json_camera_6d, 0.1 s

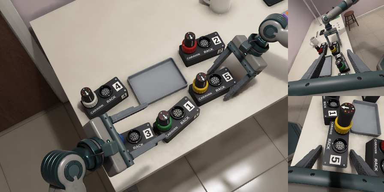R 259 -45 1181, -46 59 66, -45 -80 40, 96. L 17 66 861, 69 -30 66, 49 86 -11, 76. Camera 1095, -6 -42 -91
{"right": {"position": [0.259, -0.045, 1.181], "rotation": [-0.765, 0.118, -0.634, -0.454, -0.796, 0.400], "gripper": 0.096}, "left": {"position": [0.017, 0.066, 0.861], "rotation": [0.535, -0.405, -0.741, 0.494, 0.862, -0.115], "gripper": 0.076}}

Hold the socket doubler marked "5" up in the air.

{"right": {"position": [0.258, -0.043, 1.183], "rotation": [-0.765, 0.117, -0.634, -0.453, -0.797, 0.399], "gripper": 0.096}, "left": {"position": [0.017, 0.066, 0.861], "rotation": [0.535, -0.405, -0.742, 0.494, 0.862, -0.115], "gripper": 0.076}}
